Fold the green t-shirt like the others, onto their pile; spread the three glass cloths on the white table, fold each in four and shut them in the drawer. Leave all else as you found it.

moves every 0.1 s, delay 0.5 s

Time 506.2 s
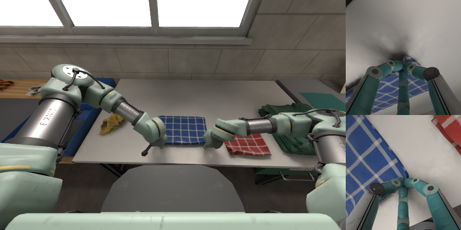C549 R548645326501596527532526409001t500494648i506507647m491505647e614571300 L481645328500595531400497508002t500508648i509496647m492496648e425550323 E500549

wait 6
Rt500521487i477483481m524486481 Lt500479487i475514481m527515479
R500499498t500505494i492492491m510495491 L499499498t500495494i489505491m511506490
Rt500486498i511503498m492505498 Lt500513498i507495498m492495497
R500499497499500500500t500480500i518507500m485509500 L499499497t500519500i514491500m485491499
Rt500478501i520509502m483511502 Lt500521501i516489501m483489500
Rt500489501i512506502m489507502 L499499497t500511500i511493501m489493501
R500498498499500500500t500497500i504502500m496502500 Lt500503500i504498501
Rt500501500 L499499497t500499500
R500498497499500500500m501499500
L499499497t500499500m501500500
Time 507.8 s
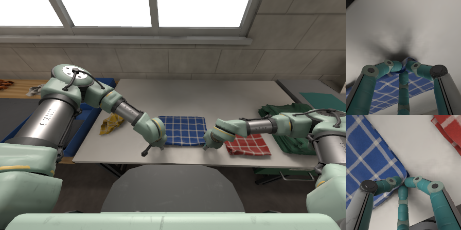C549 R548645326501596527532525409016t500483646i512508645m486508645e615571300 L481645328500595531400497508016t500518646i514492645m487493645e425550323 E500549

R500499497499500500500
L499499497
R500499498499500500500
hold
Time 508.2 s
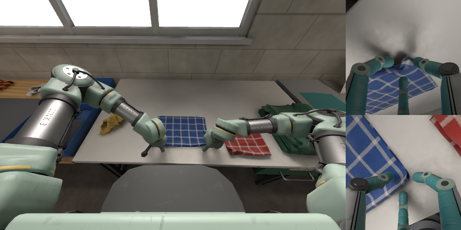C549 R548645325501597526532524408040t500472647i524514646m476514646e615571300 L481645327500595531400497508040t500528646i524486647m476486646e425550323 E500549

R499498498 L499499498
hold
hold
hold
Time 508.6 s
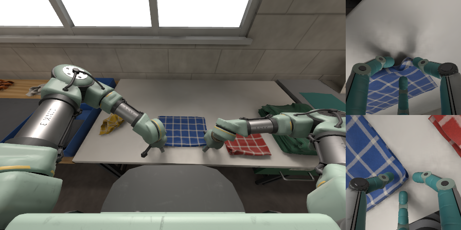C549 R548645324501597525532523408039t500472647i523514646m477513647e615571300 L481645327500595531400497508039t500527646i524486647m477486646e425550323 E500549

hold
hold
L499499499
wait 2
R501498494499500500500 L497498494
R503495490497500500500 L494495490
R504487488495502500500 L491487489
R503478490494503501500 L490478491
R501471495494505501500 L492471497
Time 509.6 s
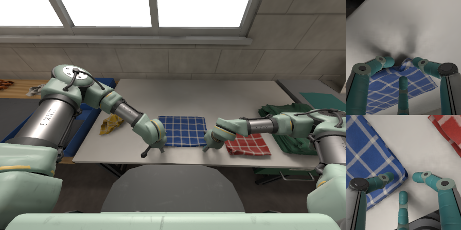C549 R548645324500597524532523408039t500472647i523514646m477513647e615571300 L481645326500595531400497508039t500527646i524486647m477486646e424550323 E500549

R499468500494506501500 L495468502
R498471503496506501500 L497472505
R498476504497504501500 L499477506
R498485502 L499485504
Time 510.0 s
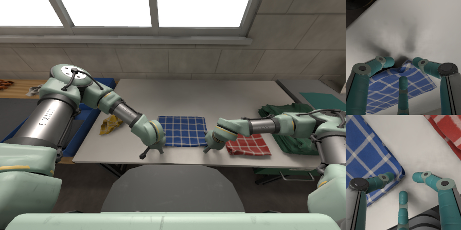C549 R549644322500598522532520407039t500472647i523514646m477513647e616570299 L479644324500595531400497508039t500527646i524486647m477486646e423549323 E500549

R499491501499501500500
hold
R499498499
hold
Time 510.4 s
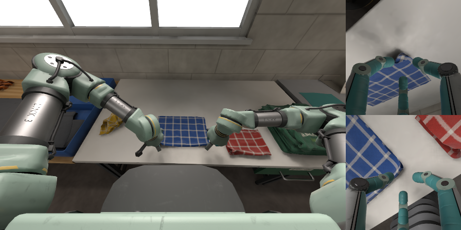C548 R549635321500599515526515404039t500472647i523514646m477513647e617565300 L478635325500595531400497508039t500527646i524486647m477486646e421541322 E500549

hold
R499499499
hold
R499499500
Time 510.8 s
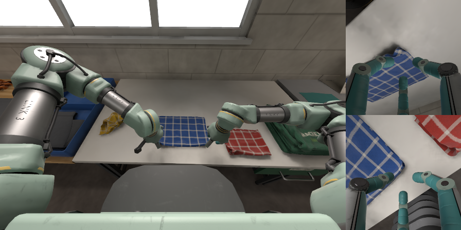C549 R549631322500599514524513404039t500472647i523514646m477513647e617563300 L477631326500595531400497508039t500527646i524486647m477486646e420537321 E500549

hold
hold
R499499499
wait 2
R497499498500503500500t500496500i504502500m496503500 L500499506499504500500t500505500i504498499m496498500
R494498498499507501500 L500498515498508501500
R489498498498513501500t500496500 L501498528497514503500
R486497499498517501500 L501497537496519504500i502499500
R484497498498519502500 L502497541496523504500
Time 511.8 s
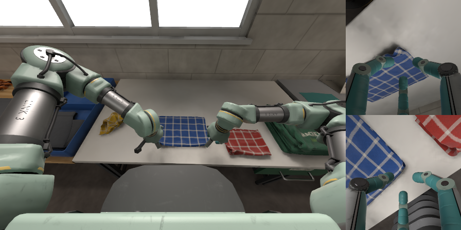C549 R549632322500599514524513404039t500472647i523514646m477513647e617563300 L477631326500595531400497508039t500527646i524486647m477486646e420537321 E500549

R483497499498520502500 L503497542495524504500
R483498498497520502500 L505497540495525504500
R482498499497521502500 L506498538495525505500
R482498499497521502500 L507498536496525505500
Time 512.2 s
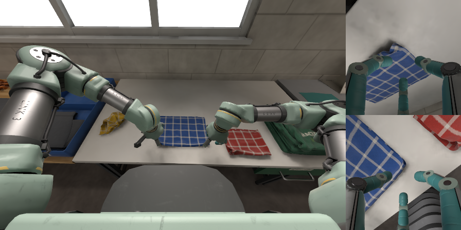C548 R547631322500599512515512402047t500468647i527516646m473516647e615563301 L478631331501596529402496517047t500532647i527485646m473484646e419537321 E500549

R481498499498521502500 L507498533496525505500
R481499499498520502500 L507498530495525505500
R481499499498520502500 L508498527495526504500
R480500500498520502500 L510499524496526504500
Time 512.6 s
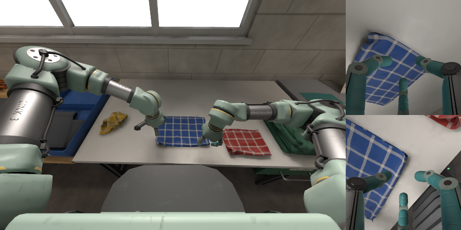C549 R542631322501600510493510401048t500468647i527516646m473516647e611566305 L479631345503597522410493543048t500532646i528484646m473484646e418537320 E500549

R480500500498521501500 L513500522497526503500
R479502501498522501500 L518502520498526502500
R479504501498522500500 L522504519498525502500
R478506502498522501500 L528506518498525501500
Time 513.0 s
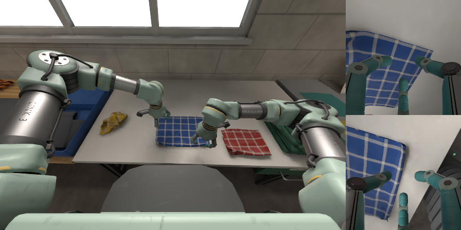C549 R536631322500600507470506405048t500468647i527516646m473516647e606569308 L481631356502599516426491566048t500532646i528484646m473484646e421540322 E500549

R477508503498521501500 L532508517499526502500
R477509504498521501500 L537509515499526501500
R477510504498521500500 L540510513499526502500
R476511504498521500500 L543511511498525502500
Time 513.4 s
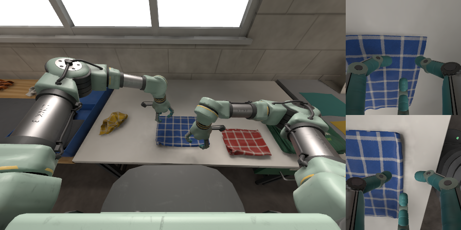C549 R530631322500600504448504415048t500468647i527516646m473516647e600573311 L486631363503599511448492585048t500532646i528484646m473484646e427545323 E500549

R476512504499521500500 L545512509498525502500e560525495
R479511504499518501500e480511503 L540510505499521501500e555521494
R484508503499515501500e485507502 L532508502500517501500
R490505502e491502502 L520504500500511500500
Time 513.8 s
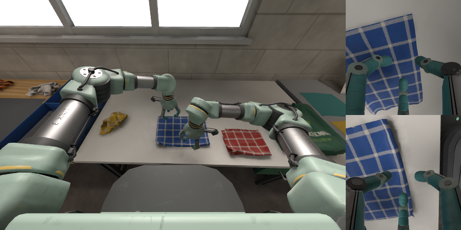C549 R522634323500600501429501430048t500468647i527516646m473516647e592578313 L497634369504600508475493597048t500532646i528484646m473484646e438552325 E500549

R494502500500505500500
L502500499
hold
hold
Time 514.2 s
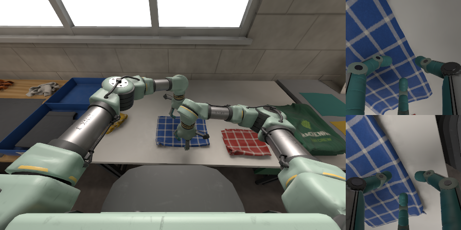C549 R515639325500600500415500447048t500468647i527516646m473516647e585583315 L510639372503600504501496600048t500532646i528484646m473484646e455560325 E500549

hold
R499505499 L499504498
R499511500 L498511498
R499517500e498507498 L498516498
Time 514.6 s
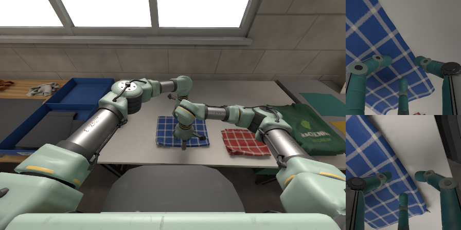C549 R513640325500600499412499452048t500468647i527516646m473516647e582584315 L514640372504600504508496600048t500532646i528484646m473484646e461563324 E500549

R499518500e499503499 L498517498
R499515499 L498515498
R499512499 L498512498
R499508499 L499508498
R499506499 L499505498
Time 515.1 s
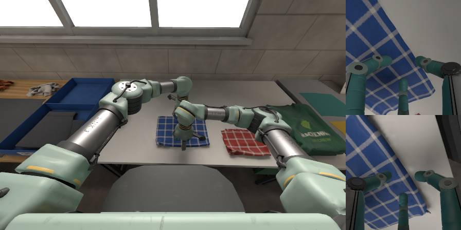C549 R513642325500600499412499452048t500468647i527516646m473516647e582584315 L514642372504600504508496600048t500532646i528484646m473484646e462564323 E500549

L499502498
Rm499500500 Li500499501
hold
hold
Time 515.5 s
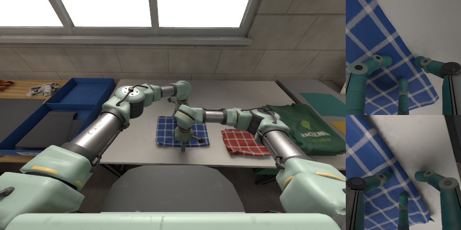C549 R513647326500600499412500452048t500468647i527516646m473516647e582586314 L514647372504600504508496600048t500532646i528484646m473484646e463568322 E500549

Rt500505500i496498500m504498500 L500501498t500495500i497501501m504502500
R500501500 L500501497
Rt500505500i496498500 L500501496t500495500i497502501
R500501501t500505500i496498500m504498500 Lt500495500i497501501m504502500
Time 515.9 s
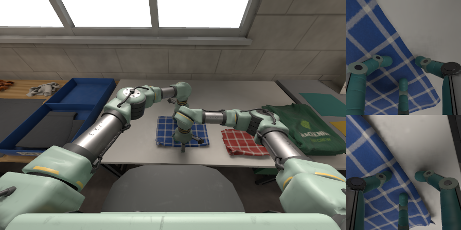C548 R513649326500600500412500452048t500468647i527516646m473516646e582586315 L514648373503600504508496600047t500532646i527485646m473484646e463569323 E500549

Rt500505500i496498500m503498500 L500501496t500495500i497501501m504502500
R500501501t500505500i496498500m503498500 L500501496t500495500i497501501
Rt500504500i496498500m503498500 Lt500495500i497501501m504502500
R500501501t500504500i496497500 L499501496t500495500i497501501m504502500
Rt500504500i496497500m503498500 Lt500495500i497501501m504502500
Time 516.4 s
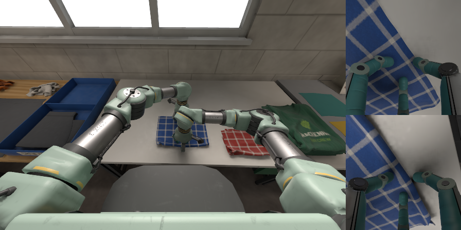C548 R513649326500600500412500452040t500472646i524514646m476514646e582586315 L514648372503600504508496600039t500527646i524487646m476486646e463569323 E500549

R500501501t500504500i496497500 L499501496t500495500i496501501m504502500
R500500501t500504501i496498500m503498501 L499501496t500495500i496501501m504503500
R500500501t500504501i496498500 L499501496t500495500i496501501m504503500
R500501501t500504501i496497500m503498501 Lt500495500i496501501m504503500
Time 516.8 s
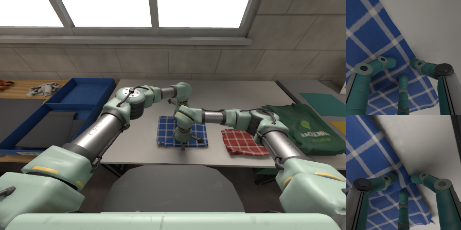C548 R513649327500600500412500452030t500478646i520512646m480512646e582586315 L514648372503600504508496600029t500521646i521489646m480488646e463568323 E500549

R500501501t500505500i495497500m504497500 L499501496t500495500i496501501m505502500
Rt500505500i495497500m504497500 L499501496t500495500i496501500m505503500
R500501501t500505500i495497500m504497500 L499501496t500495500i495501500m505503500
Rt500505500i494497499m504497500 L499501496t500495500i495501500m506503499
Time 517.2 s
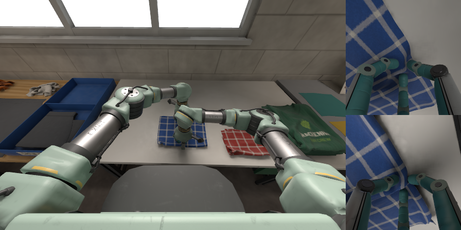C548 R513649328500600500412500452021t500483646i515509647m483511646e582586315 L514648371504600504508496600019t500515646i516492646m483490647e462568323 E500549

Rt500506500i492497499m505497500 Lt500494499i495501500m506503499
R500502500t500506499i496499498m501499499 L498501497t500493499i494502500m506504499
Rt500507497i489495495m508495496 Lt500497499i498500500m506504499
Rt500515492i478488487m519489489 Lt500492496i492503496m508505495
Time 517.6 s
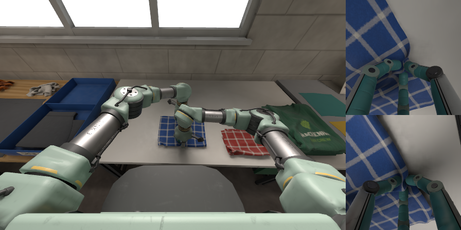C548 R513648328500600500412500452012t500489647i512506647m486509647e582586315 L514648370504600504508496600009t500510647i512495647m487492647e461568323 E500549

Rt500521486i470483478m528484481 Lt500483490i481510488m519511487
R499502499t500523485i469481476m528485480 Lt500476485i473515480m527516479
Lt500475484i471516478m528517477
hold
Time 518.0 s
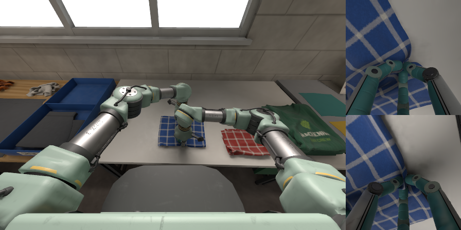C548 R513648329500600500412500452008t500492648i512506649m487508648e582586315 L514648370504600504508495600004t500507648i510495648m490494648e461568324 E500549

hold
R500497499 L499498498m527517478
R500493499 L499493498
R500485499 L499485498
R499478499 L499478498
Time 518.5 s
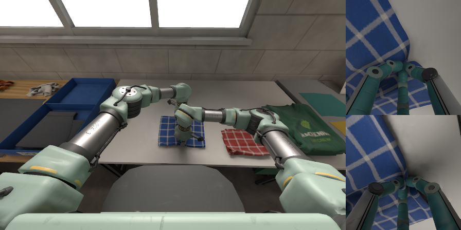C548 R513648329500600500412500452004t500494647i508507648m489505646e581586315 L514648370504600504508495600001t500505648i509496647m492494647e460568323 E500549

R499474499 L499474498
R499474498 L499473498
R500477498 L499477498
R500482499 L499481498e502489502
R500488499 L499488498e503491501
Le503495500
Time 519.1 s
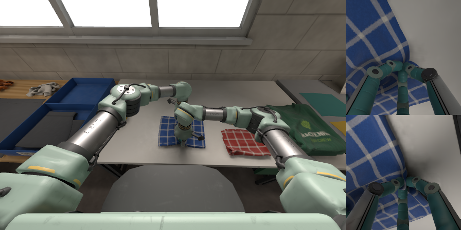C549 R513644328500600499412500452004t500494647i508507648m489505646e582582316 L514644369504600504508496600000t500505647i509495647m493495647e458564324 E500549

hold
hold
R499499499
hold
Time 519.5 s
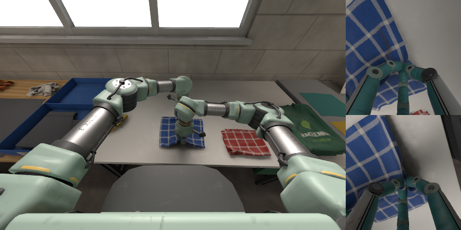C549 R513638328500600499412500452004t500494647i508507648m489505646e582579317 L514638369504600504508496600000t500505647i509495647m493496646e458561324 E500549

hold
hold
hold
hold
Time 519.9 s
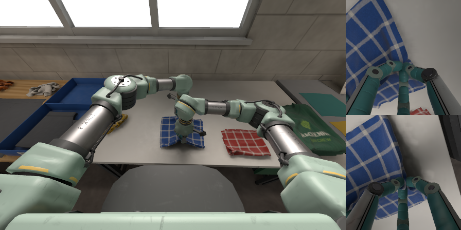C549 R513637328500600499412500452004t500494647i508507648m489505646e582578317 L514637369504600504508496600000t500505647i509495647m493497646e457559324 E500549

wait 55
R499494499 L499493499
R499488499 L499487499
R499479499 L499479499
R499473498 L499473499
R499468498 L499468499
R499467498 L499467499
R499467499 L499466499
R499467499 L499467499
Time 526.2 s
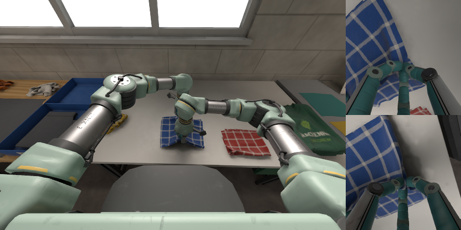C549 R513635328500600499412500452004t500494647i508507648m489505646e582578317 L514635369504600504508496600000t500505647i509495647m493497646e457558325 E500549

R500466499 L499466499
R500466498 L499467499
R499466498 L499466499
R499467498 L500467499
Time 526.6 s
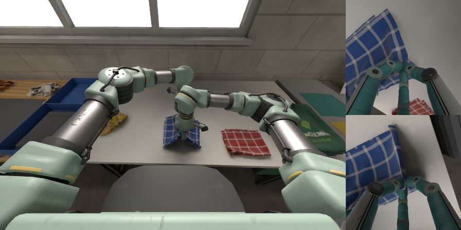C549 R513625328500600499412500452004t500494647i508507648m489505646e582572319 L514625369504600504508496600000t500505647i509495647m493497646e456553325 E500549

R499472499 L500471499
R499478499 L499477498e505486498
R499486499 L499485498e504490498
Le504496499
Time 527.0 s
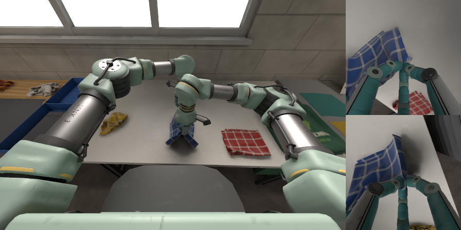C549 R513615328500600499412500452004t500494647i508507648m489505646e582565320 L514615370504600504508496600000t500505647i509495647m493497646e455546325 E500549

hold
R500498499
hold
hold
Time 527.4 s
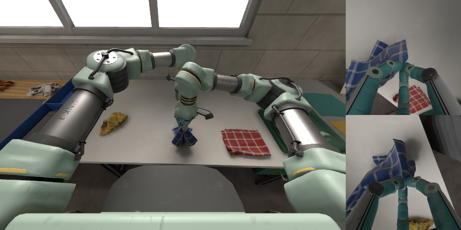C549 R513606328500600499412500452004t500494647i508507648m489505646e582558321 L514606370504600504508496600000t500505647i509495647m493497646e455541324 E500549

hold
hold
hold
hold
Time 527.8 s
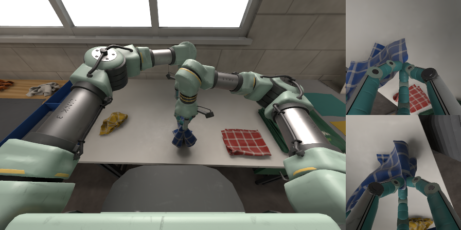C549 R513605328500600499412499452004t500494647i508507648m489505646e581557321 L514605370504600504508496600000t500505647i509495647m493497646e456539324 E500549

hold
hold
hold
hold
